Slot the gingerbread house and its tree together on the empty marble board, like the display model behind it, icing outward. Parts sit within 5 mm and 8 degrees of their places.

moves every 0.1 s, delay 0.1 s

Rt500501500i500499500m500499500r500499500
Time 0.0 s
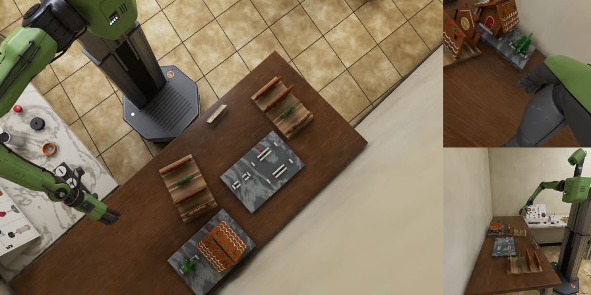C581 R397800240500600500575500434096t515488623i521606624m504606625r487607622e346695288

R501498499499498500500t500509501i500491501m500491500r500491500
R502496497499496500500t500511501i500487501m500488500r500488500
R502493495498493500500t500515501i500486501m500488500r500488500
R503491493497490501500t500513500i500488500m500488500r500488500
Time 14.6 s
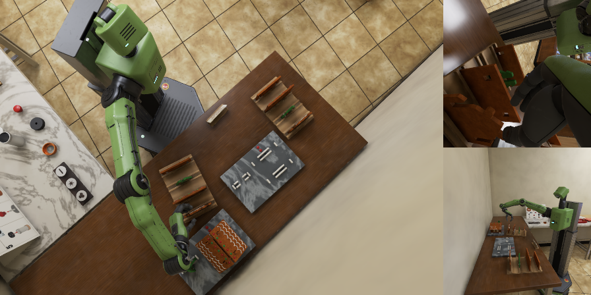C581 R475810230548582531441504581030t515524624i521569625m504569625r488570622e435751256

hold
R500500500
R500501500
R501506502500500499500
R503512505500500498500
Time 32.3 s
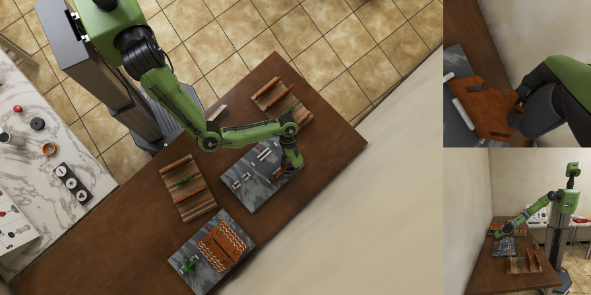C581 R569821278463582457579504439003t518543622i522561624m505558621r488570622e494776302

R500501500t498493500i499503499
Rt498493500
Ri499503499m501504499
Rt499497501i500506501m500505501
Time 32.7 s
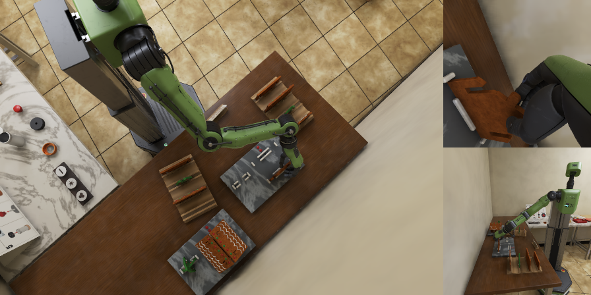C581 R569821278463582457579504439013t516536622i521565623m506563620r488570622e494776302

Rt499497502i500507502m499507503
Rt498497502i500503501m498503502
Rt499497502i500502501m499501502
Rt499498501m499500502
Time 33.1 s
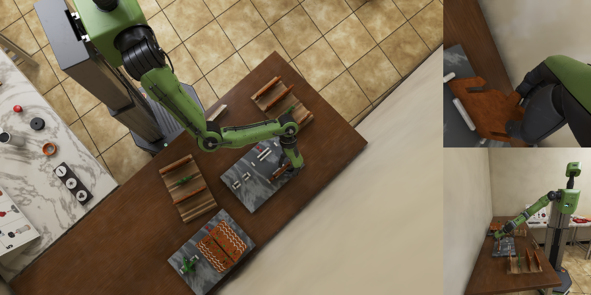C581 R569821278463582457579504439022t514532624i521570625m504568622r488570622e494776302

hold
Rm500501502
Rm500502501
hold
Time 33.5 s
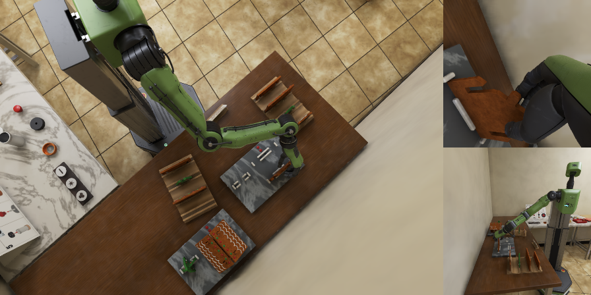C581 R569821278463582457579504439025t514531624i521571625m504569625r488570622e494776302

R501498501
R504492503
R508484506501499499500
R511478509502499499500
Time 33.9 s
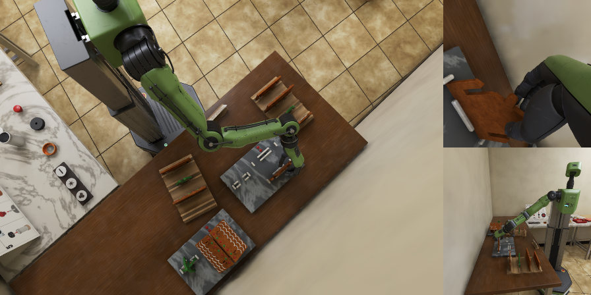C581 R571818279463583458579504439025t514531624i521571625m504570625r488570622e496776302

R511475512502500499500
R511475516503500498500
R510478521504501495500
R512486532507502492500
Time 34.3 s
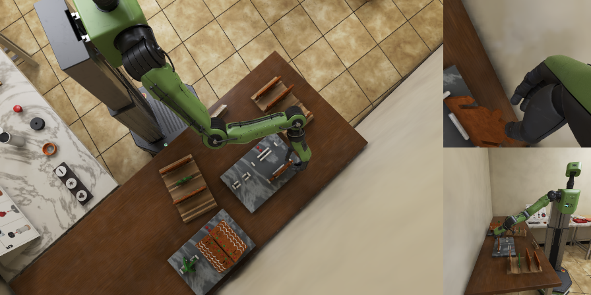C581 R576808286466586461579503439025t514531624i521571625m504570625r488570622e500773305

R514493542509502489500
R516494547511502487500
R516492548511502487500
R515492549512503487500
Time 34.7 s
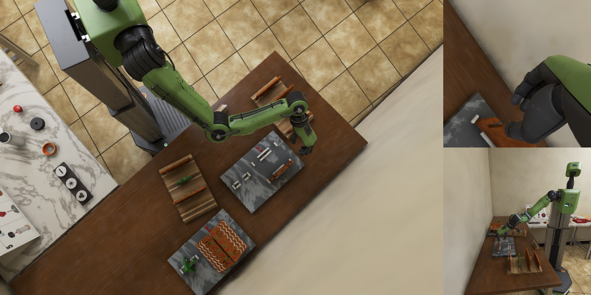C581 R583805305481595475577499437025t514531624i521571625m504570625r488570622e503776312

R514493549513503487500
R513491546512502488500
R512493540511502489500
R509507527508501492500
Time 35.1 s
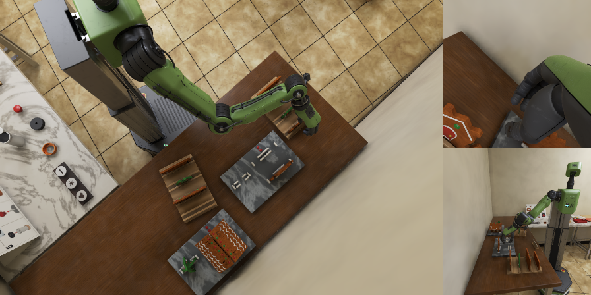C581 R589802324498600493575497434025t514531624i521571625m504570625r488570622e505779320

R505521513505500495500
R503525505503500497500
R502519502502500498500
R501510501
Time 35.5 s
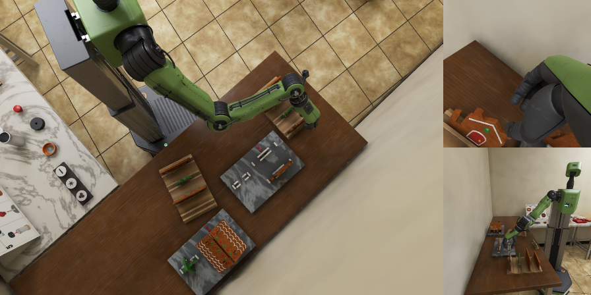C581 R590810328503600498574497433025t514531624i521571625m504570625r488570622e502783322

R500503501
hold
hold
R501507501501500499500t501493500i500498500m500499500
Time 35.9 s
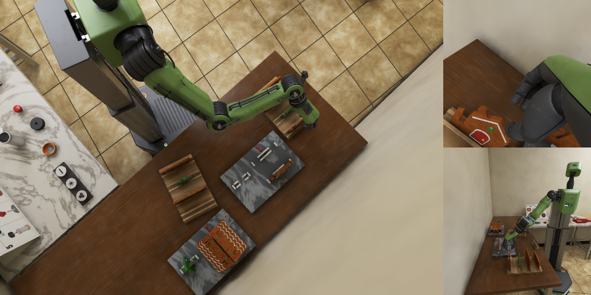C581 R590811328503600498575496433025t514531624i521571625m504570625r488570622e502783322

R501514502502500498500
R501519503502500498500
R502519502503500498500
R502517502
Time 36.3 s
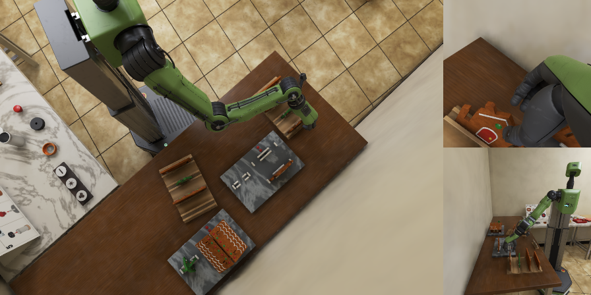C581 R591818329506600501574497433031t515524625i521569625m504569625r488570622e500785322

R502513502502500498500
R501508501
hold
hold
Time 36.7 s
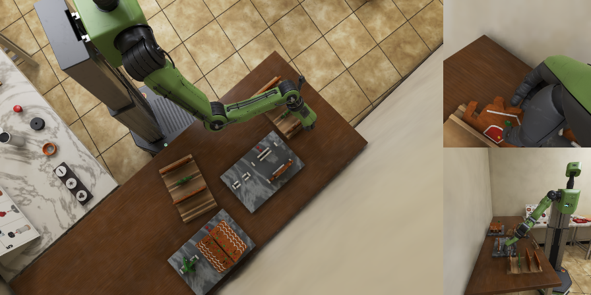C581 R592822330508600503574497433031t515524625i521569625m504569625r488570622e499786322

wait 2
Rt501509500i500497500m500496501
Rt501512498i501492498m500493497
Rt502515497m500493497
Rt502515496i500493498m500493497
Rt502513497i500493498m500493497
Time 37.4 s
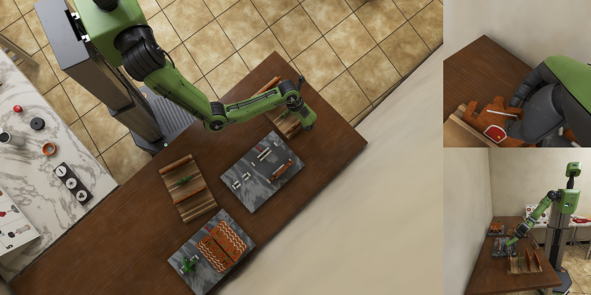C581 R592822330508600503574497433011t516537623i522562623m504563623r488570622e499786322

Rt502511497i499493498m500493497
Rt501513496m500493497
Rt501515494m501493497
Rm501494497
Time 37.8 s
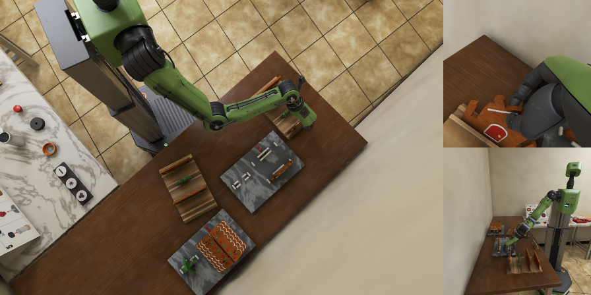C581 R592822330508600503574497433003t517542622i522561623m504559621r488570622e499786322

Ri500493497
hold
hold
R500492501
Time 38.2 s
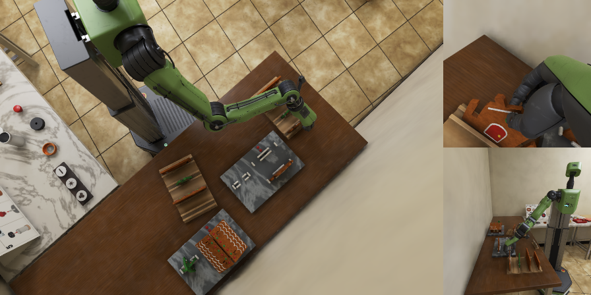C581 R592822330508600503574497433003t518542622i522561623m504559621r488570622e499786322

R500484501499500500500
R500476501
R499472502499500500500
R498465505498498498500
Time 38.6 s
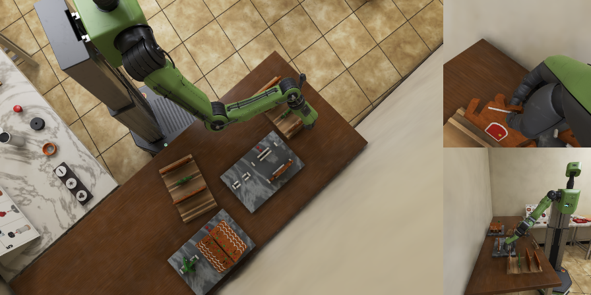C581 R592815330508600502574496433003t518542622i522561623m505559621r488570622e501784322

R496459509497495496500
R493455513495490494500
R489455517494487493500
R486460518493486493500
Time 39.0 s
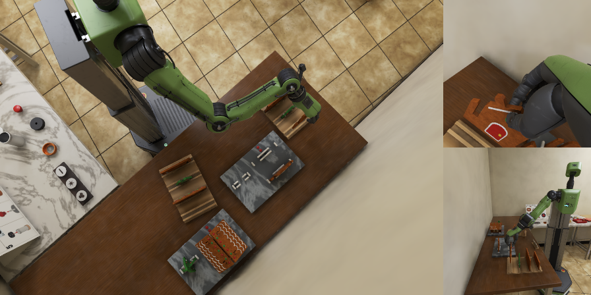C581 R590797334515599497580486441003t518542622i522561623m505558621r488570622e501783320

R484467517493487493500
R484476515494488494500
R485484512495490495500
R488493506496494497500
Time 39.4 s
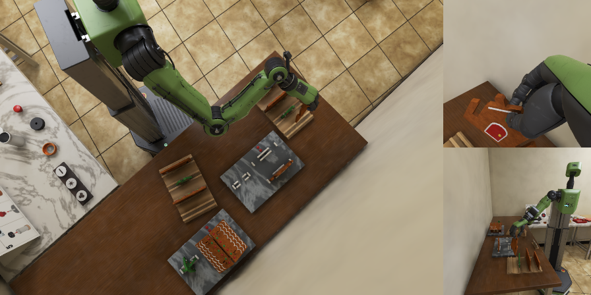C581 R584785340524597492586475457003t518542622i522561623m505558621r488570622e499783317

R490500502498497499500
R495503501499499500500
R498502501
hold
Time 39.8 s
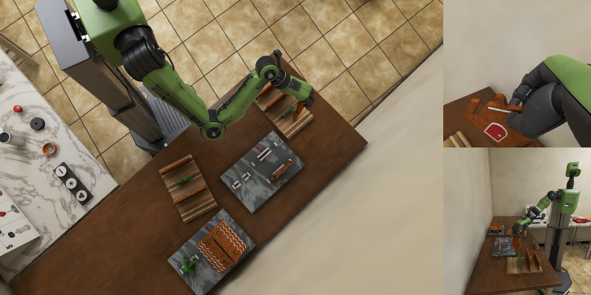C581 R580784341528596490588471463003t518542622i522561623m505558621r488570622e496784314

hold
hold
B500500494
B500500483
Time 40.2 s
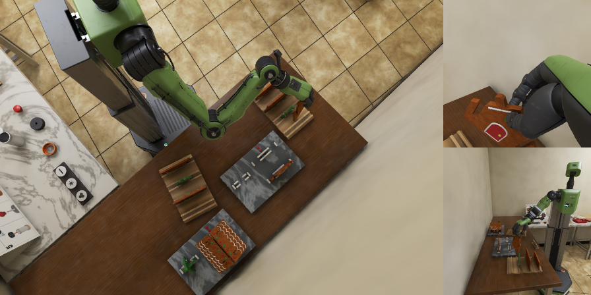C581 R580784341527596490588471463003t518542622i522561623m505559621r488570622e496784314

B500500469
R499500498 B500500457
B500500447
B500500438
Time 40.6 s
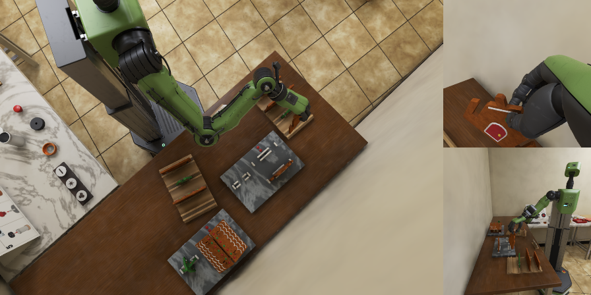C581 R575784321526596486583471453003t518542622i522561623m505558621r488570622e488784304

R500499500 B500500431
B500500425
R499499499 B500500421
B500500420
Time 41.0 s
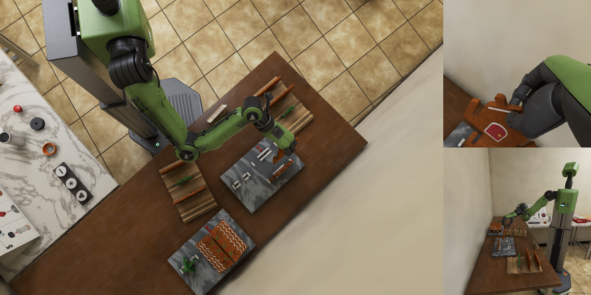C581 R558784288522596481571471436003t518542622i522561623m505558621r488570622e470784290

B500500421
B500500424
B500500428
B500500435
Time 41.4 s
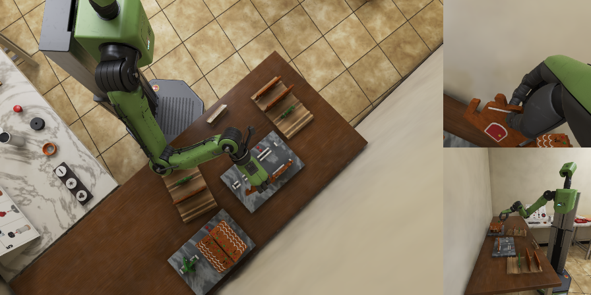C581 R537784261518596477557470423003t518542622i522561623m505558621r488570622e453784282

B500500444
B500500454
R501499501 B500500465
B500500477
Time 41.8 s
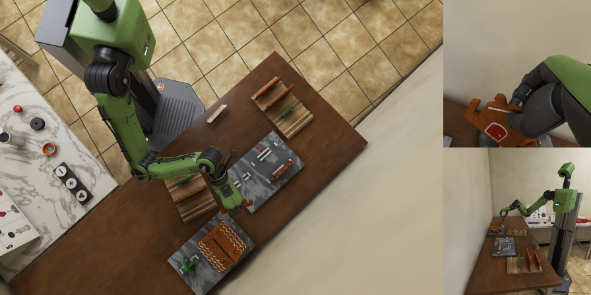C581 R515784242514596474544471415003t518542622i522561623m505558621r488570622e434784276

R501500501
R501500501 B492500498
B477500501
B461500501
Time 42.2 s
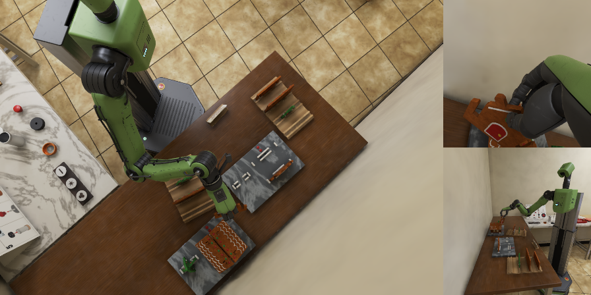C581 R511785241513596474542471414003t518542622i522561623m505558621r488570622e428784276

B451500501
B447500500
B451500500
B462500500
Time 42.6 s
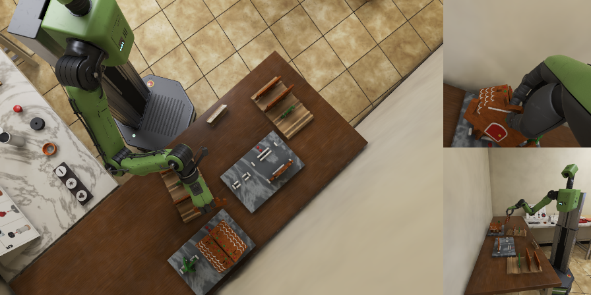C581 R488784247514596474542470414003t518542622i522561623m505558621r488570622e408784282

B478500500
B493500505
B501500518
R504501500 B502500536
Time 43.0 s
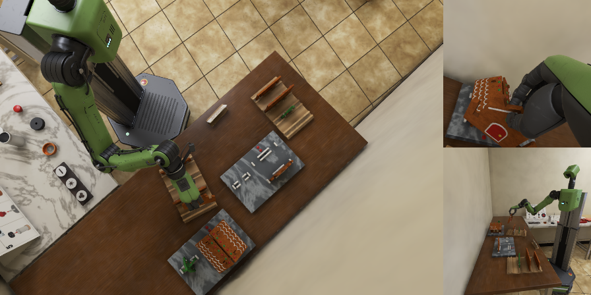C581 R486784250515596474544471415003t518542622i522561623m505558621r488570622e405784284

R503500501500499500500 B500500553
B500500562
B500500565
B500500559
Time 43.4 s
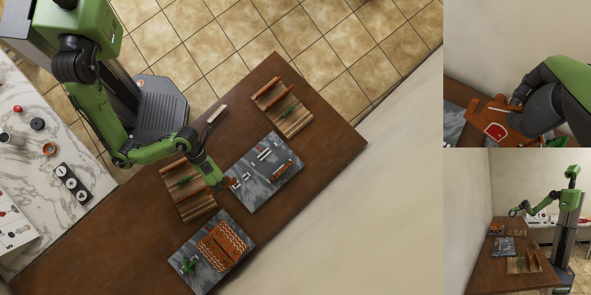C581 R509784270519595477558470424003t518542622i522561623m505558621r488570622e422784289

B500500548
B500500531
R498499500 B500500513
R497499499500500500500
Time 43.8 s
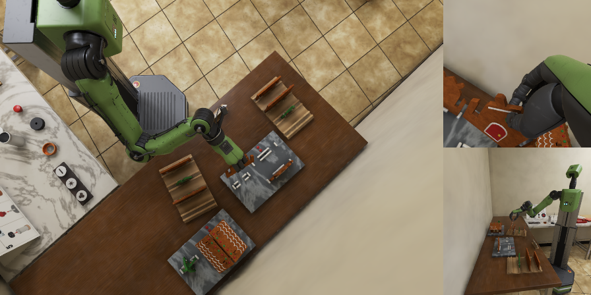C581 R520784283521596479565470430003t518542622i522561623m505558621r488570622e432784293

hold
hold
R501500501
hold
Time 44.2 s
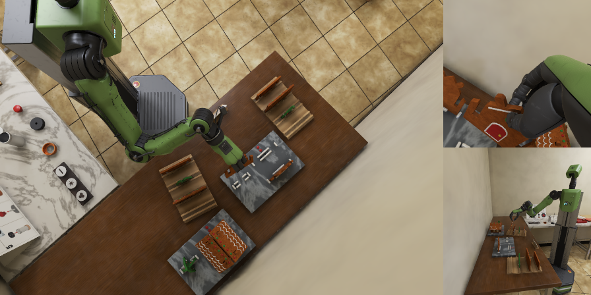C581 R520784282521596479565470430003t518542622i522561623m505558621r488570622e432784293

hold
hold
R506501504501498500500
R514502508502496501500
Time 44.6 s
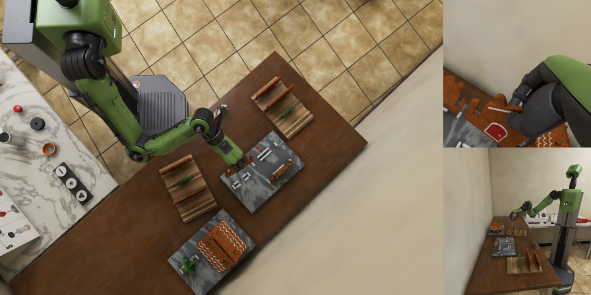C581 R520784283521596479566471431003t518542622i522561623m505558621r488570622e433784294

R523505509503495502500
R530509508504496503500
R535514508506496503500
R539518509507496504500
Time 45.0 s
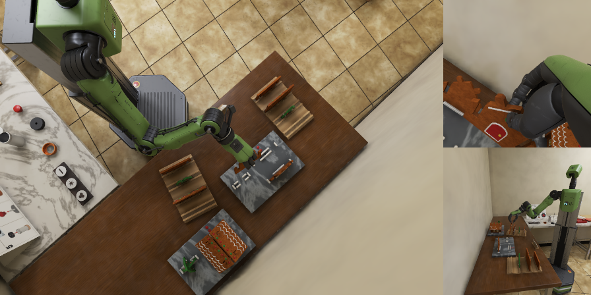C581 R532788287518597487571478433003t518542622i522561623m505558621r488570622e442785302

R540523512508496505500
R539526515508496505500
R533530516507496505500
R526532515506496504500
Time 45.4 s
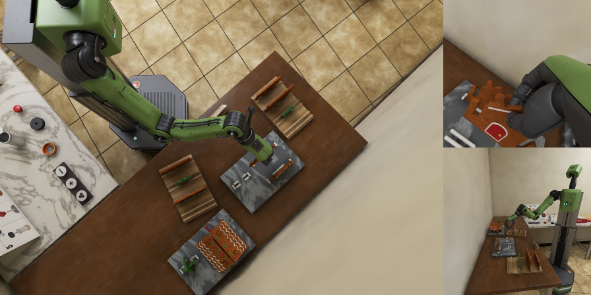C581 R548799293510599499576491436003t518542622i522561623m505558621r488570622e455782313

R516532510504498502500
R507529505502499501500
R501524501
R500518500
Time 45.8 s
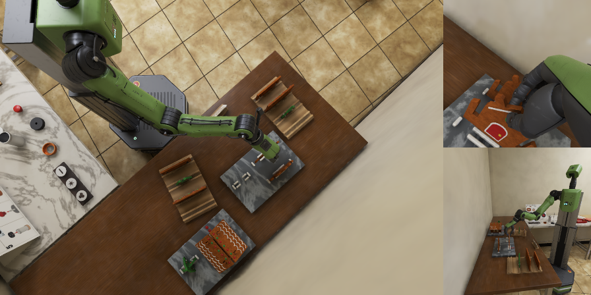C581 R552811296508600503578496438003t518542622i522561623m505558621r488570622e457782317

R500510500500500499500
hold
hold
hold
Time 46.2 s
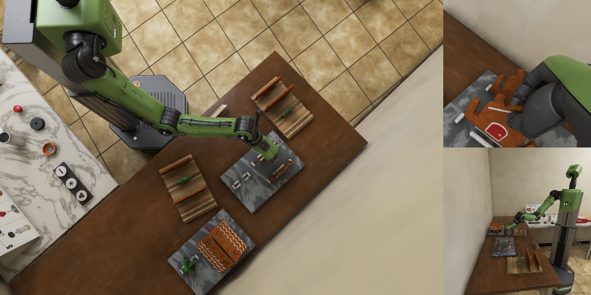C581 R552814296508600503578495438003t518542622i522561623m505558621r488570622e457783317

hold
R500502500501501501500
R500505501
R500507501
R499508500
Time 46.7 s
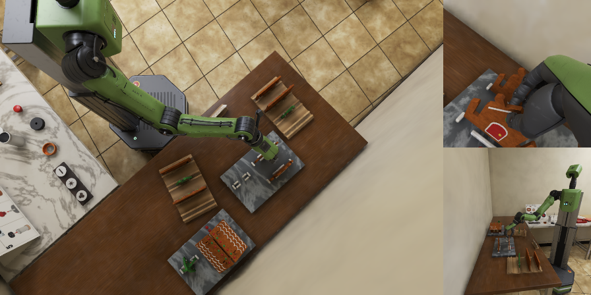C581 R552816296508600504578497437003t518542622i522561623m505558621r488570622e457783317

R500507500
R500507500
R500507500
R500507500500500501500
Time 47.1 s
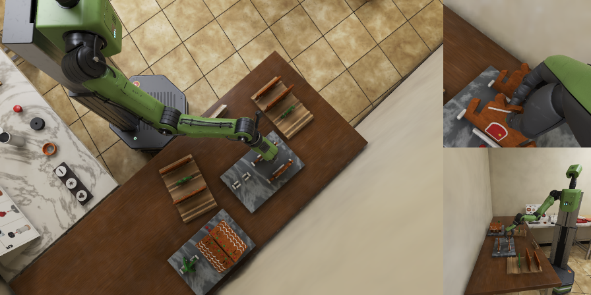C581 R552819296508600505578497437003t518542622i522561623m505558621r488570622e456784318

R500504500
R500501500500500500500
hold
hold
Rt497489502i499503500m501504500
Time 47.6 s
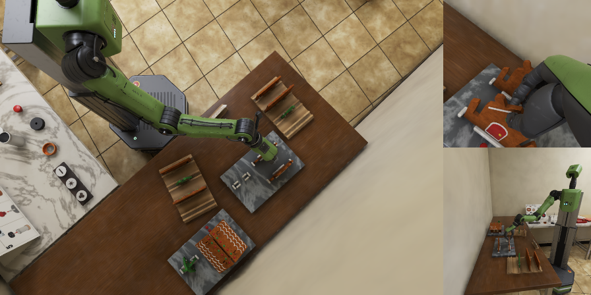C581 R552820296507600505578497437003t518542622i522561623m505558621r488570622e456784318

Rt498488502
Rt498487502i499503499m501504499
Rt498487501i499503499m500504499
Rt498492501i500506501m499506502
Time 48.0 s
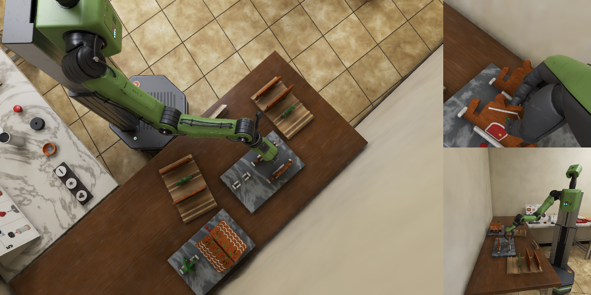C581 R552820296507600505578498437018t516531624i521564623m506562621r488570622e456784318

Rt498499501i500507502m499507503
Rt499503500i500504501m499504502
Rt500505500i500502501m499502502
Ri500501501
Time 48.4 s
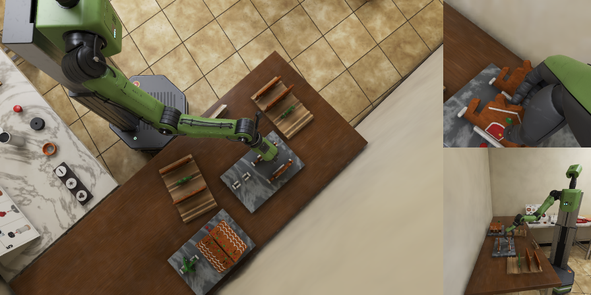C581 R552820296507600505578498437027t514528625i521570624m504569623r488570622e456784318

hold
Ri500501501m500501501
hold
R500498500t501494500i500498501m500500501
R499490500i500497500
R498481499499501500500
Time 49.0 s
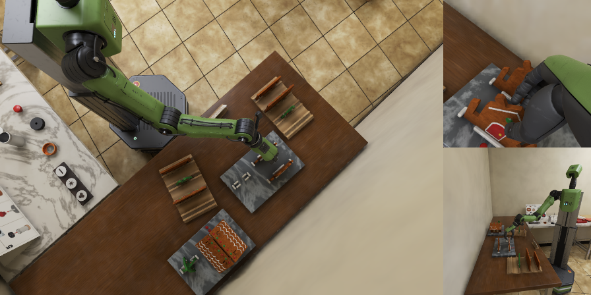C581 R552820296507600505578498437027t514529625i521572626m504570625r488570622e456784318

R498472498
R494469497498501501500
R481477492497502503500
R465491487496504505500
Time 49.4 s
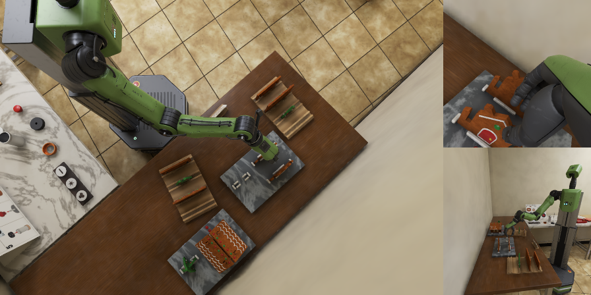C581 R550808295506600502577497436031t515524625i521569625m504570625r488570622e456783315

R454502483495505505500
R449507483494505505500
R447508485493505504500
R446506488493505503500
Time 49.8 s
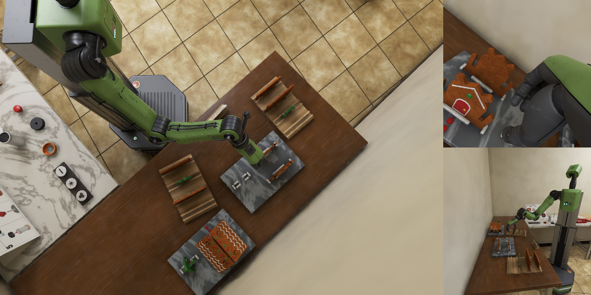C581 R530809287500600494572496431031t515524625i521569625m504570625r488570622e441789306

R445504491493504503500
R444502494492504503500
R443500497492503503500
R443499499493503504500
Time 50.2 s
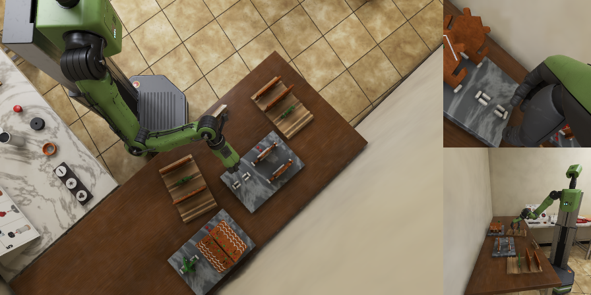C581 R507810283496598483568491428031t515524625i521569625m504570625r488570622e420790295

R444498501493502505500
R444498503493502505500
R444499504494502506500
R445502503494503508500
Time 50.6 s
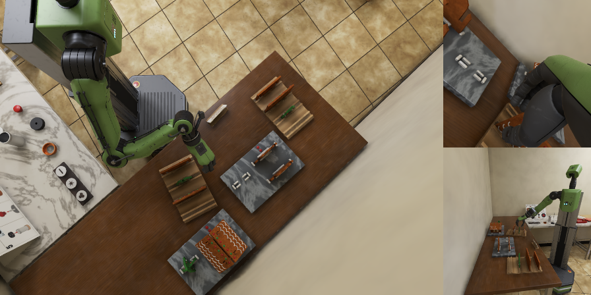C581 R483809284490596473567487427031t515524625i521569625m504570625r488570622e403783285

R448508501496505511500
R455514499498506513500
R472521498501507512500
R487526498503506511500
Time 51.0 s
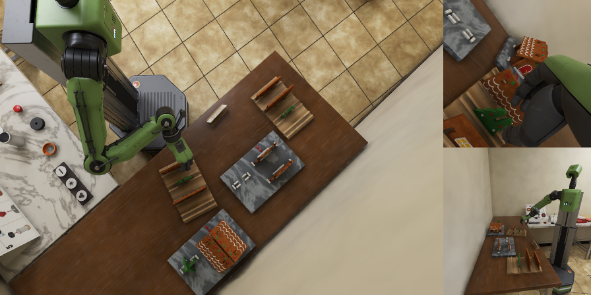C581 R462813284474591469564493423031t515524625i521569625m504570625r488570622e394780282

R496525499504505508500
R498519499503504505500
R499510499502502503500
hold
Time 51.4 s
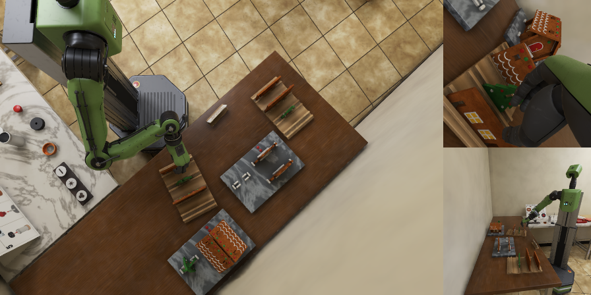C581 R459822283462590476558503419031t515524625i521569625m504570625r488570622e395785287

R500500500500500500500
hold
R500501500
R499507499501500498500
R496515499501500496500
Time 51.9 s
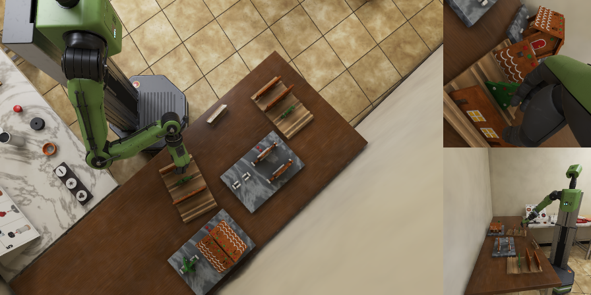C581 R459824283463590477558503419031t515524625i521569625m504570625r488570622e394785287

R494520498502500495500
R494521498502500495500
R496519498502500496500
R497516499502500497500
